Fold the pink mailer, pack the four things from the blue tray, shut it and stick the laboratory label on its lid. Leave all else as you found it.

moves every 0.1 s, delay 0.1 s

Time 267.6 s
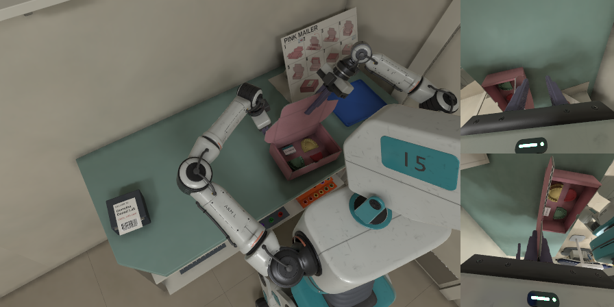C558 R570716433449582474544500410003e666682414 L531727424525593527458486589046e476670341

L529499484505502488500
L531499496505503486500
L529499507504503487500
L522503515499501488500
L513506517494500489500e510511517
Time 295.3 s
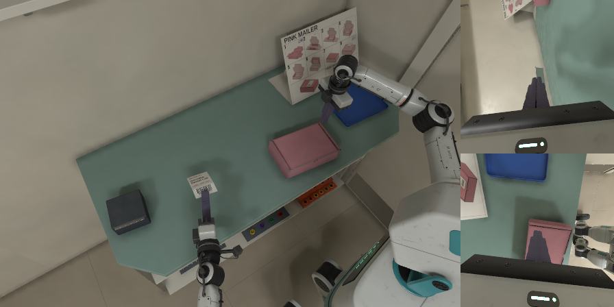C558 R591731436500600500541500409000e654678398 L482729359489516598501599484000e489713218

L553499525
L553499525
L553500524
L553500524500499500500
L553500525
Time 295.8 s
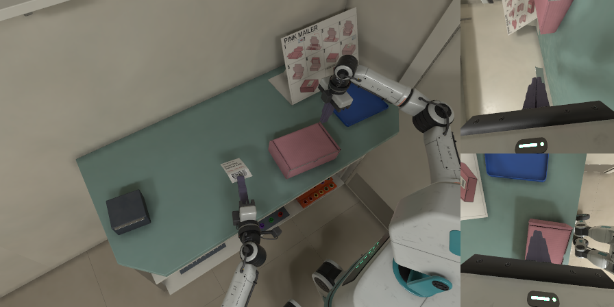C558 R591731436500600500541500409000e654678398 L512728373489515598502599485000e491729238

L554500525
L553500525
L553500525e527514550
L554500524
L553499524
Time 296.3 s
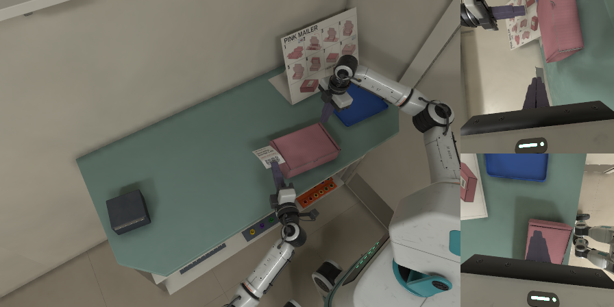C558 R591732436500600500541500409000e654678398 L542728387488515598502599485000e504741266

L553500525
L553500525
L552501524
L546509525500500499500e539498529
L536516524
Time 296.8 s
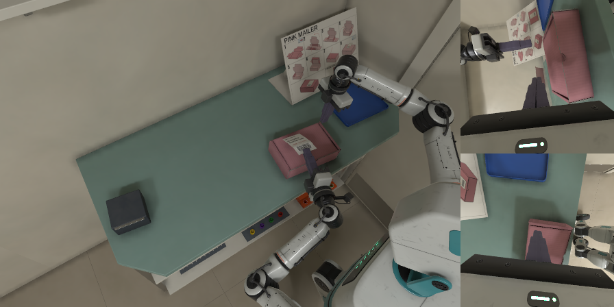C558 R591731436500600500541500409000e654678398 L571728401488515598502599485000e526744289

L520512514500500500500
L506506504
hold
hold
hold
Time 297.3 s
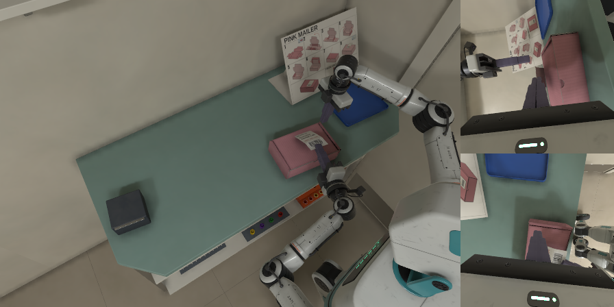C558 R591731436500600500541500409000e654678398 L581733408487515598502599485000e536744295

hold
L499499500
hold
hold
hold
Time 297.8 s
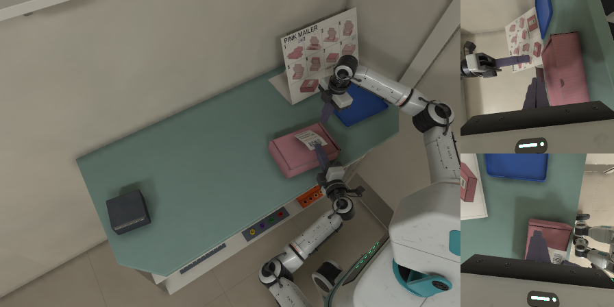C558 R591732436500600500541500409000e654678398 L581733408487515598502599485000e535744295

R480505492 L501508501
R461512484 L501515502
R458522483 L500518501
R468528486501500501500 L501516501
R483526493 L502511501
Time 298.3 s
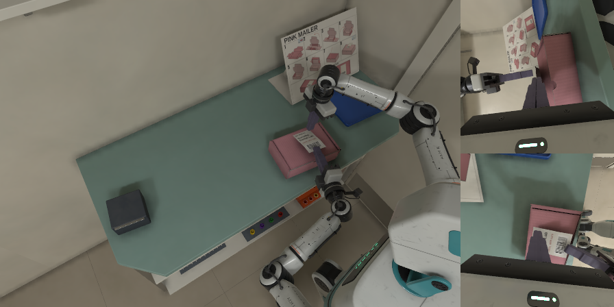C558 R577739430501600500541500409000e645679398 L581739408487515598502599485000e536746293

R495519498 L501503500500500500512
R499510499
R500505500
hold
L502500497
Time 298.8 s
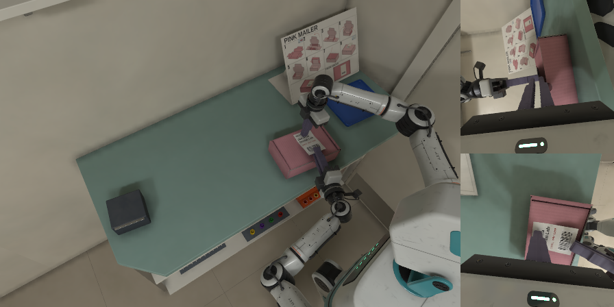C558 R574745429500600501541501409000e643683398 L582740408487515598502599485012e536747293

L511500482
L519502469
L515511476
R501504498 L505520491
R506505486e511497501 L498516502
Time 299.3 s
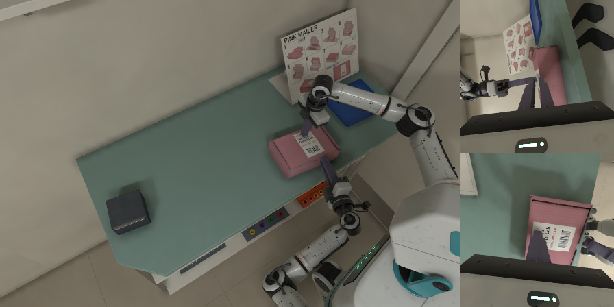C558 R574745429499600501541501409000e643683398 L588743398487515598502599485012e538751289

R513506472 L497506506
R517506466 L498501505
R518506464
R517507464
R517506467
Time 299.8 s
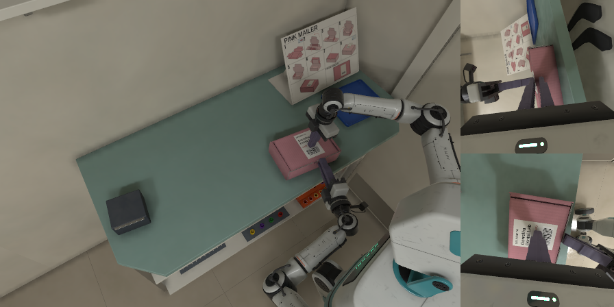C558 R580745414498600503541503409000e654682398 L587746399487515598502599485012e538752287

R512506478
hold
hold
hold
R504486499498500499540 L500490490e495498501
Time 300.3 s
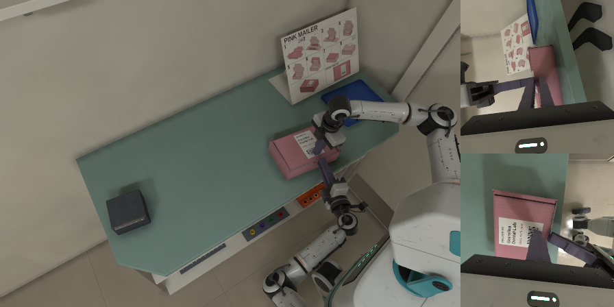C558 R583745408499600502541503409000e659682398 L587746400487515598502599485012e538752288

R507468503498500499540 L499480480500500500540
R512461514499500500540 L492474480500500500540
R518466522499500499540 L484472486500500500540
R521470527499500499540 L481471489500500500540
R520474526500500500540 L482473489500500500540
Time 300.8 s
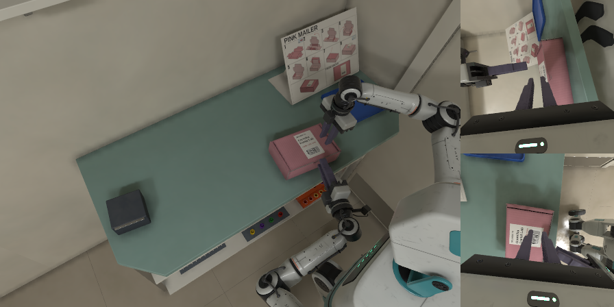C558 R589731413500600500541500409024e661678397 L583735392487516598502599485019e533750287

R513484516501500500538 L489484493500500500520
hold
Re500496499 L499500500500499500500
L500500500
hold
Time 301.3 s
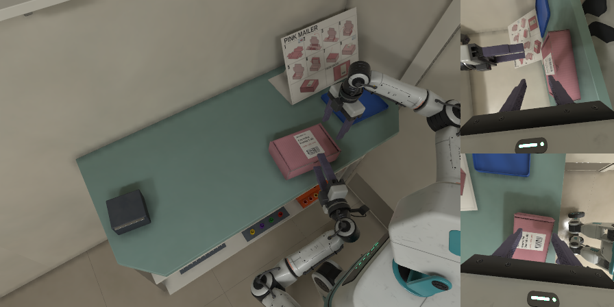C558 R595723420500600500541500409080e663675396 L578728389487516598502599484060e529749286

hold
R500500500
hold
hold
hold
L501500500
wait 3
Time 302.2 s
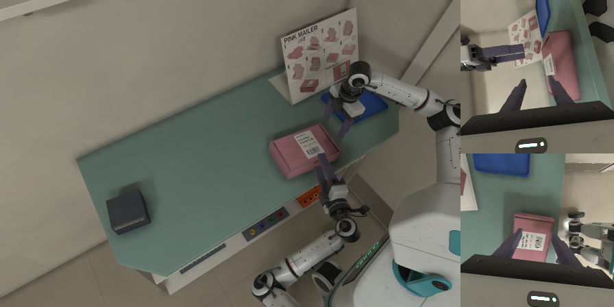C558 R595723420500600500541500409080e663675396 L579728389487516598502599484060e529749287

hold
hold
hold
hold
hold
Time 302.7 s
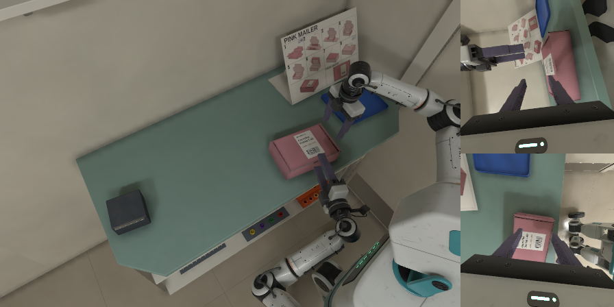C558 R595723420500600500541500409080e663675396 L579728389487516598502599484060e529749287

hold
hold
hold
hold
hold
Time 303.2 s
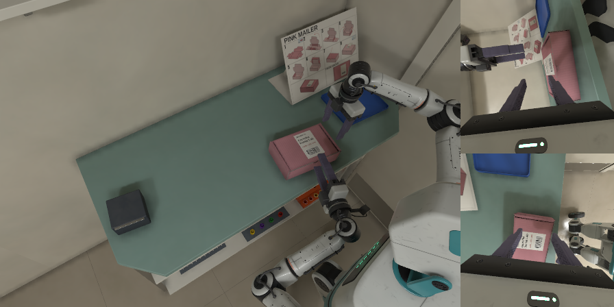C558 R595723420500600500541500409080e663675396 L579728389487516598502599484060e529749287

done
